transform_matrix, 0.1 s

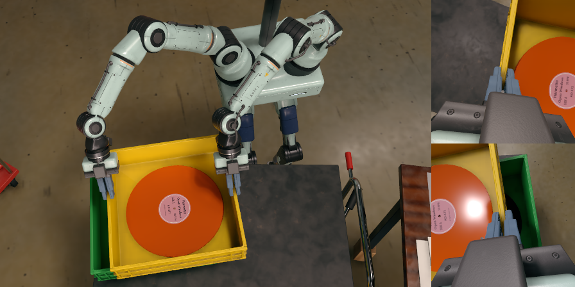R 366 -605 222, 58 -1 -81, -3 -100 0, 10. L 427 -237 221, 57 -2 -82, -3 -100 0, 10. Camera 964 -366 1466, -49 7 -87, 19 98 -2
right matrix: 0.814 -0.028 0.581 0.366 -0.024 -1.000 -0.014 -0.605 0.581 -0.002 -0.814 0.222; gripper: 0.010
left matrix: 0.819 -0.031 0.574 0.427 -0.026 -1.000 -0.017 -0.237 0.574 -0.001 -0.819 0.221; gripper: 0.010

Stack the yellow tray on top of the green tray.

right matrix: 0.815 -0.041 0.578 0.337 -0.030 -0.999 -0.029 -0.661 0.579 0.006 -0.815 0.219; gripper: 0.000
left matrix: 0.809 -0.049 0.586 0.402 -0.036 -0.999 -0.033 -0.292 0.587 0.005 -0.810 0.218; gripper: 0.000
